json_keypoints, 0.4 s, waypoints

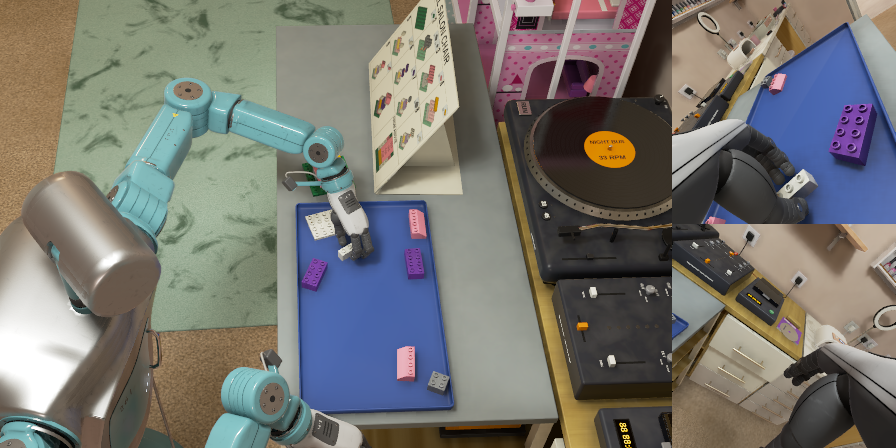R 533 -131 249, 0 0 -100, 100 0 0, 96, tips 15 -12 123, 21 106 124, 4 106 125. L 463 430 27, 2 -2 -100, -74 67 -3, 28, tips 15 -26 124, 21 -68 125, 4 -68 125. Base. Camera 614 -685 1500, -10 62 -78, 98 18 2
{"right": {"points": [532.7, -131.0, 369.4, 474.7, -131.0, 249.4, 590.7, -131.0, 249.4], "thumb": [15.0, -12.0, 123.1], "index": [21.2, 105.6, 124.3], "middle": [4.0, 106.3, 125.3]}, "left": {"points": [461.1, 432.7, 147.2, 445.9, 446.4, 26.6, 481.0, 414.3, 27.9], "thumb": [15.5, -25.6, 124.2], "index": [21.1, -68.1, 125.4], "middle": [3.8, -68.3, 125.2]}, "base": [0.0, 0.0, 0.000]}

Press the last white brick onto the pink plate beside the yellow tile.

{"left": {"points": [460.8, 433.0, 146.8, 449.2, 443.5, 26.4, 477.1, 418.0, 27.4], "thumb": [15.5, -30.6, 124.2], "index": [21.1, -63.1, 125.4], "middle": [3.8, -63.3, 125.2]}, "base": [0.0, -0.1, 0.000]}
